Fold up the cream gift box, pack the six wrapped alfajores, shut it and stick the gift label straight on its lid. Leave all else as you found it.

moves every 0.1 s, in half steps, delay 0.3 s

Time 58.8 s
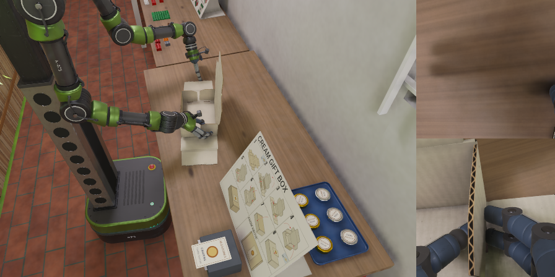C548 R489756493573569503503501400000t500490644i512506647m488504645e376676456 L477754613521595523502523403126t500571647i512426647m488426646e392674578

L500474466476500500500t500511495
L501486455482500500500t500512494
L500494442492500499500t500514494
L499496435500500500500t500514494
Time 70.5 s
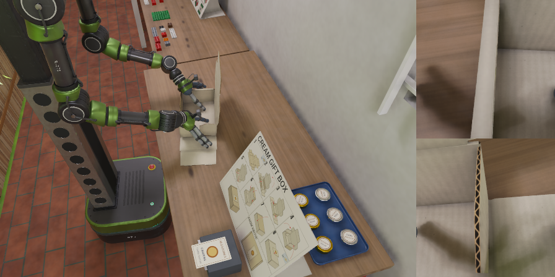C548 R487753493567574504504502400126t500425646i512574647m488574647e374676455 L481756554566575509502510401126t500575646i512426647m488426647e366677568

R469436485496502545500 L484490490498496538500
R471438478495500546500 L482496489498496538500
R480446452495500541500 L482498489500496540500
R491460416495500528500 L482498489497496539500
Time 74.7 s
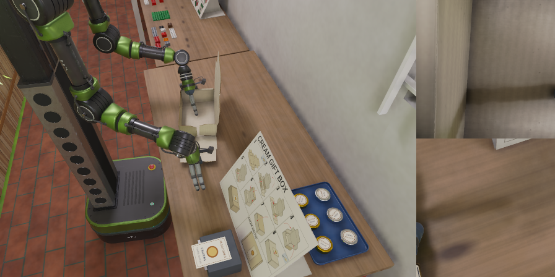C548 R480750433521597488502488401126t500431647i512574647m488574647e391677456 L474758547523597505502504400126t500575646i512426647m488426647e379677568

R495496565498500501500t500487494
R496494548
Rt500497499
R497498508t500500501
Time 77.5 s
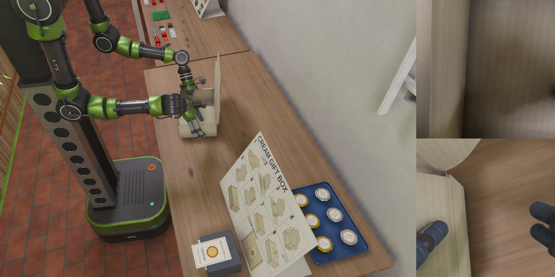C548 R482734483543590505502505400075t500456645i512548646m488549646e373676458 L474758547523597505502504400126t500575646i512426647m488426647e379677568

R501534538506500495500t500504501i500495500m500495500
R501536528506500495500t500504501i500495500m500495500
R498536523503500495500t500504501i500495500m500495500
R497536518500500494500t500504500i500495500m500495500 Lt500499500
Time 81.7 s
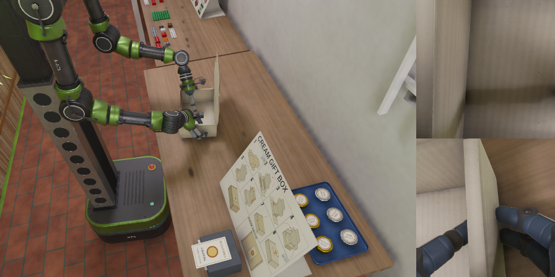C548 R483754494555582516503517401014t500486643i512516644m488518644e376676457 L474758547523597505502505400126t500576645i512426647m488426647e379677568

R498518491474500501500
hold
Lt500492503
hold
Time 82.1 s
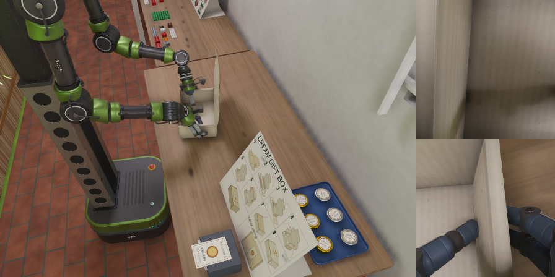C548 R483754494555583498502496400014t500488641i512519645m488519644e376676456 L473758547523597505502505400126t500576645i512426647m488426647e379677568

hold
R497516490513500502500 Lt500491503
R497514490528500505500
R495512488538500504500
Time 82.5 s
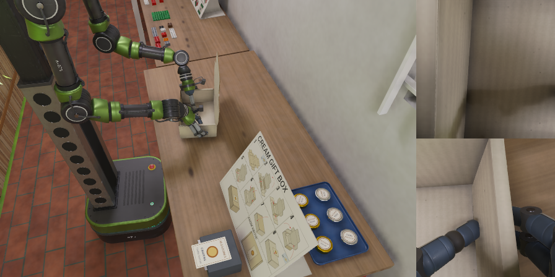C548 R484754494555583495502492400014t500488641i512520645m488519644e376676455 L473758547523597505502505400126t500576645i512426647m488426647e379677568

R497510487539500503500 Lt500491504
R498508486537500503500
R498508486531500502500
R498508488520500502500
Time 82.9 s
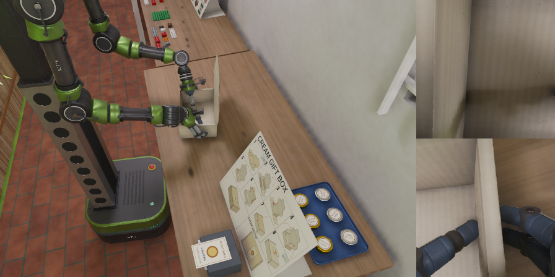C548 R483754494555583508502509400014t500487642i512518644m488519644e376676456 L473758547523597505502505400126t500576645i512426647m488426647e379677568

R498508491511500501500t500520490i500493498m500491498
R498508491
R498508491500502500500
R498510494487502500500
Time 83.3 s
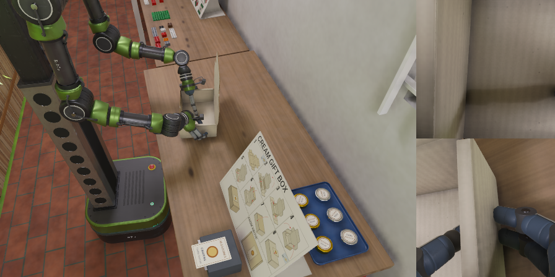C548 R483754493554581523503525403012t500486643i512514643m488517643e376676458 L474758547523597505502504400126t500576645i512426647m488426647e379677568

R497512497474502501500t500521490i500495499m500493498 Lt500490504
R497512497463500500500
R497514497460500500500i500495498
R496516495460500500500t500519491i500492497m500492498
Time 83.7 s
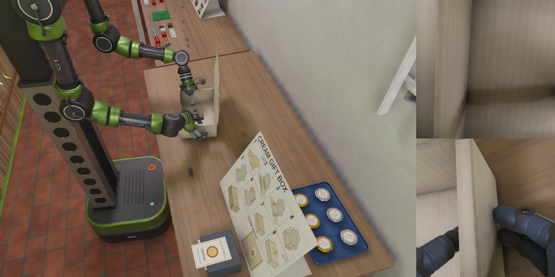C548 R483754493554582518502520402011t500487642i512514643m488516643e376676457 L473758547523597505502504400126t500576645i512426647m488426647e379677568

R498516494466502500500m500492497
R496516493476502500500
hold
R497516490494500502500t500517493i500490496
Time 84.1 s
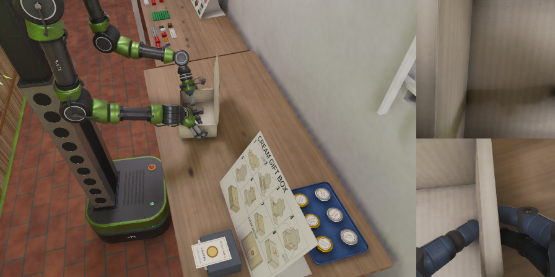C548 R484755494555583501503500400011t500488641i512516644m488517644e376676456 L473758547523597505502504400126t500576645i512426647m488426647e379677568

Lt500489503
hold
R497514490500500503500
R497514490513500502500
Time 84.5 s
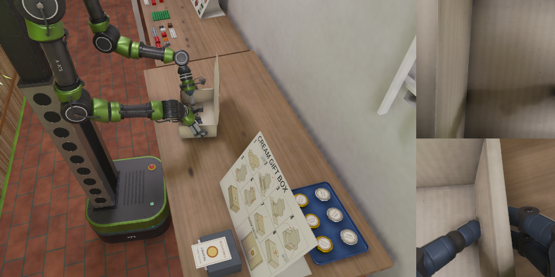C548 R484755494556583495502492400011t500489641i512517644m488517644e376676455 L473758547523597505502504400126t500576645i512426647m488426647e379677568

R497512490527500504500
R495510488538500504500
R497510487539500503500 Lt500491504
R497508487537500503500
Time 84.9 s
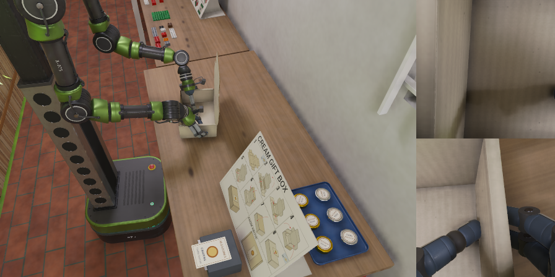C548 R484755494555583500502499400011t500489641i512517644m488517644e376676456 L473758547523597505502504400126t500574645i512426647m488426647e379677568

R497508487531500502500
R498508488521500500500t500518491i500493498
Ri500494498m500492498
R498508491t500519490i500495499m500493498 Lt500492503
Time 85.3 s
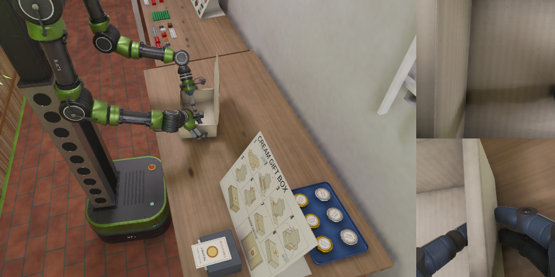C548 R483754493554582517502519402011t500488642i512515643m488517643e376676457 L473758547523597505502504400126t500574646i512426647m488426647e379677568

R498508491498500501500
R498508494487500500500i500496499
R497510497474502501500
R497512497464502501500
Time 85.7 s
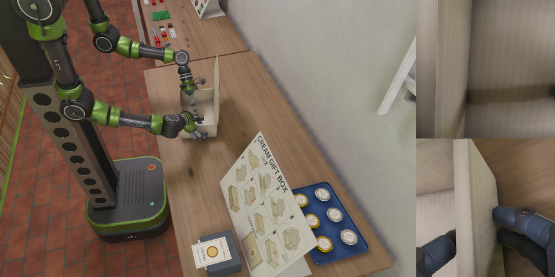C548 R483755493555581523503525403010t500488642i512514643m488516643e376676458 L473758547523597504502504400126t500575646i512426647m488426647e379677568

R497512497460502500500
R497514497460500500500i500494498
R497514497465500499500t500517492
R498514494476500500500t500516493i500491497m500493498
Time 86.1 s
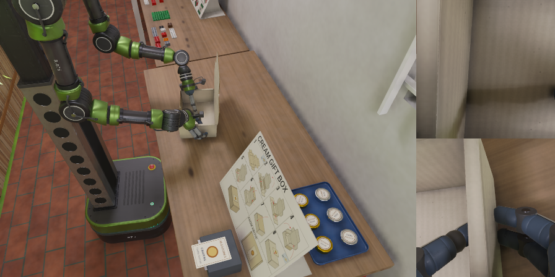C548 R484755493554583510502511401009t500489641i512515643m488516643e376676457 L473758547523597505502504400126t500575646i512426647m488426647e379677568

hold
hold
hold
hold
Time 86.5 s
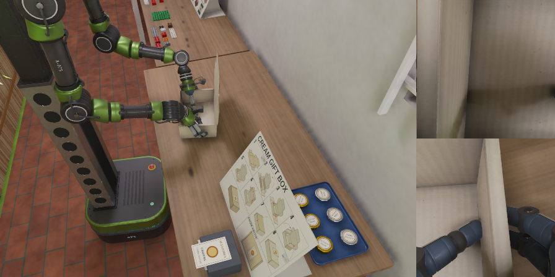C548 R484755493555583495502493400009t500491640i512517644m488516643e376676455 L473758547523597505502504400126t500575646i512426647m488426647e379677568

R496504493514500504500
R496494495529500504500 Lt500492503
R496492495539500503500m500492497
R498492494541500502500t500517492i500487495m500488496
R499492493538500502500t500516493i500486496m500487496
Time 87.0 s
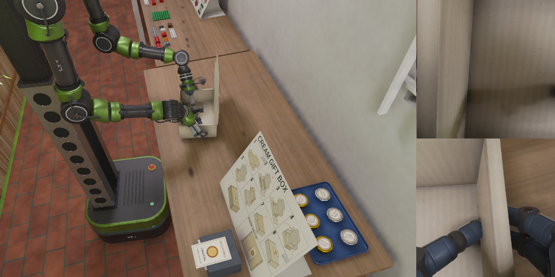C548 R483755493555583496502494400009t500491640i512517644m488517644e376676455 L473758547523597505502504400126t500575646i512426647m488426647e379677568

R499492493531500500500t500512495i500489496
R499492496520500499500t500510496i500493498m500490497
R500494497t500514493i500492497m500489496 Lt500493503
R500494497504500499500t500517491i500490496m500487495
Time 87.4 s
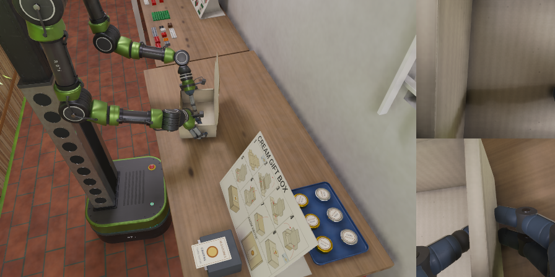C548 R483754493554583515502517401005t500494641i512515644m488517644e375676457 L474758547523597504501504400126t500574646i512426647m488426647e379677568

R499496498500500500500t500517490i500489496m500485495
R500498500487500500500t500519490i500487496m500484494
R500500503473500499500 Lt500493503
R498500504465500499500m500484494
